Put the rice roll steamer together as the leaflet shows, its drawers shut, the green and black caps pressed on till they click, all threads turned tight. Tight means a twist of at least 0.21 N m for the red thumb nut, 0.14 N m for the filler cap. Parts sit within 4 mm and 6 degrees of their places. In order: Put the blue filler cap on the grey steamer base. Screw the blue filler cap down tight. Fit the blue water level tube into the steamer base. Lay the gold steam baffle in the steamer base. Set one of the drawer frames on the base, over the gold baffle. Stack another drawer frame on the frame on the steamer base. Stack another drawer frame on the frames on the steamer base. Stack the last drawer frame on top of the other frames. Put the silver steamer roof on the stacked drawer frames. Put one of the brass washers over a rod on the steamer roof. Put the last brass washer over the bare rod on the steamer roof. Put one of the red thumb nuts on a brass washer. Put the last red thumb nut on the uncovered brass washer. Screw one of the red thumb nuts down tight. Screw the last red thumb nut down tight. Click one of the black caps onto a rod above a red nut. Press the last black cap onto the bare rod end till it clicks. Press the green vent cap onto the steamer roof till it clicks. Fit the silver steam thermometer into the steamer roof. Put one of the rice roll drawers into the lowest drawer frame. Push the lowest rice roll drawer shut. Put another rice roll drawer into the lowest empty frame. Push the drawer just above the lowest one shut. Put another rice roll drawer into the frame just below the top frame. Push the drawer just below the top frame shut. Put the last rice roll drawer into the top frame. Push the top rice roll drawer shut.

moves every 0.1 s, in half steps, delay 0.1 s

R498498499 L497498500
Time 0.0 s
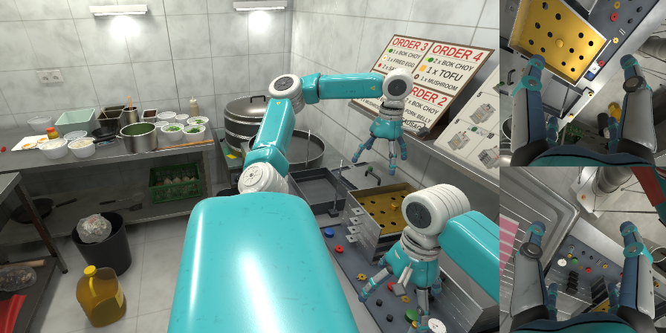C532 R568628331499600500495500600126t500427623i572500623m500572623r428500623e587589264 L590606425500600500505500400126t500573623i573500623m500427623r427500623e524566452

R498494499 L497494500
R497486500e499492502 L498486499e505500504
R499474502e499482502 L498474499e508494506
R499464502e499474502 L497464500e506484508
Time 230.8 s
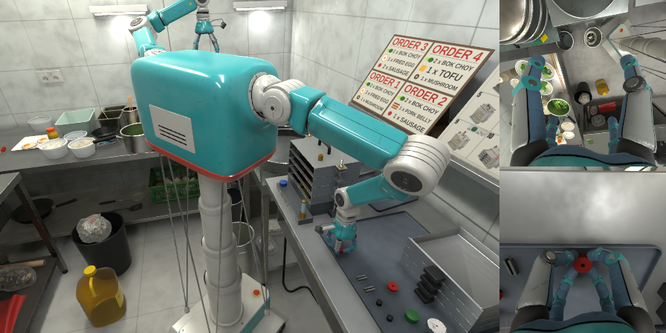C532 R570684413500600500552500585023t500482622i518500623m500518623r482500623e578576366 L448556599500600500576500435126t500573623i573500623m500427623r427500623e385532577

R499446502t500509496i485500492m500486493r515500493
R497432513497498503500i484500492
R494424532496496505500t500509496m500486493r515500493
R491414550496494507500
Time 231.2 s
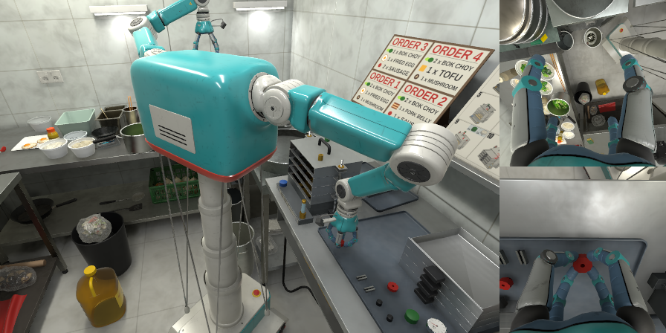C532 R569675414499600499551501586022t500482622i517500623m500517622r482500622e580569366 L447556599500600500576500435126t500573623i573500623m500427623r427500623e385532577

R490406565494492510500
R488400573492490512500t500511495i483500491m500484492r517500491
R486398575492490512500t500512494i481500490m500482491r519500490
R488400576495490512500t500514493i479500488m500480489r521500488
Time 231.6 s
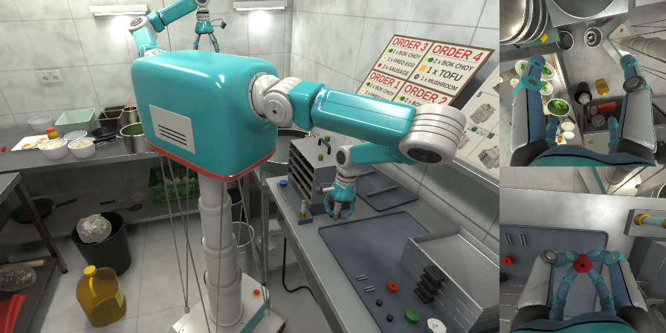C532 R567655427492600495546508588022t500482622i517500623m500517622r482500622e584562372 L448556599500600500576500435126t500573623i573500623m500427623r427500623e384532577

R489404578498492509500
R492408580498494506500t500513493
R496412585499496502500
R498418595501498498500e534520587
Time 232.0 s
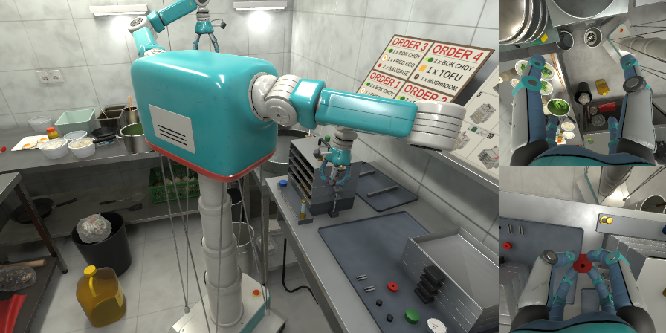C532 R564634444487599491540513591021t500483622i517500622m500517622r483500622e590562382 L448556599500600500576500435126t500573623i573500623m500427623r427500623e384532577

R499426604503500497500
R498440611502500494500
R498454617504500493500
R499466622506500492500
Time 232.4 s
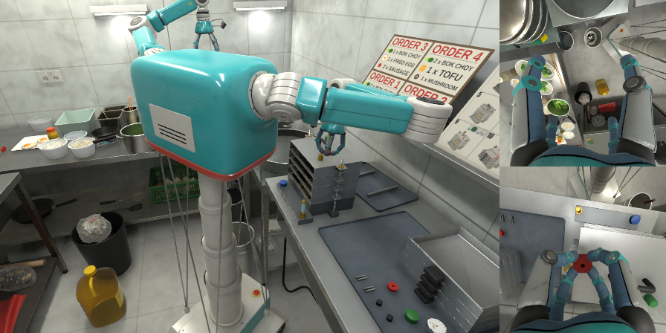C532 R564619466489599492539511591021t500483622i517500622m500517622r483500622e597567404 L448556599500600500576500435126t500573623i573500623m500427623r427500623e384532577

R498476626506500492500
R497486624505500491500
R499492625505500491500
R500496621505500494500
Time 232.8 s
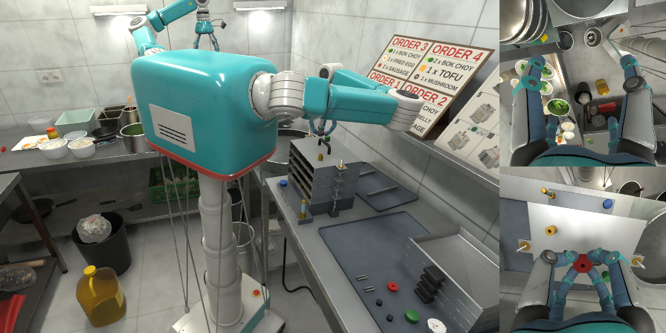C532 R564613494494600496539506592021t500483622i517500622m500517622r483500622e596571431 L448556599500600500576500435126t500573623i573500623m500427623r427500623e384532577

R501498611505500494500
R501502592505500494500
R500510574504500495500
R500520550
